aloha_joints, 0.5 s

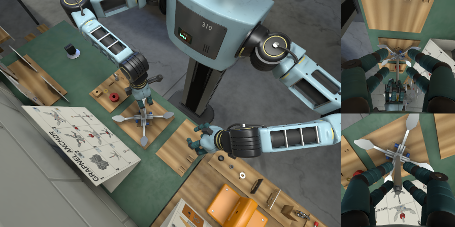R joints 88 31 -91 117 -93 89 -160, 370 -51 202, 0 0 -100, 41 91 0, 15, tips 19 -15 131, 19 16 131, -19 16 131, -19 -16 131. L joints 64 85 -64 129 -73 71 44, 369 218 238, 3 -46 -89, 100 7 0, 30, tips 18 23 131, 19 -23 131, -19 -24 131, -19 23 131. Torso joints 760. Base. Camera 561 230 843, -31 -22 -92, -63 77 3
[1.111, 1.488, -1.120, 2.255, -1.268, 1.238, 0.769, 0.27, 0.018, 0.023, 0.131, 0.019, -0.023, 0.131, -0.019, -0.024, 0.131, -0.019, 0.023, 0.131, 1.533, 0.544, -1.590, 2.049, -1.620, 1.549, -2.787, 0.13, 0.019, -0.015, 0.131, 0.019, 0.016, 0.131, -0.019, 0.016, 0.131, -0.019, -0.016, 0.131, 0.760, 0.000, 0.000, 0.000]

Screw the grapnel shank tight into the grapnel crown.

[1.111, 1.488, -1.120, 2.255, -1.268, 1.238, 0.769, 0.27, 0.018, 0.023, 0.131, 0.019, -0.023, 0.131, -0.019, -0.024, 0.131, -0.019, 0.023, 0.131, 1.533, 0.544, -1.590, 2.048, -1.620, 1.549, -2.786, 0.01, 0.019, -0.006, 0.131, 0.019, 0.007, 0.131, -0.019, 0.014, 0.130, -0.019, -0.015, 0.131, 0.760, 0.000, 0.000, 0.000]
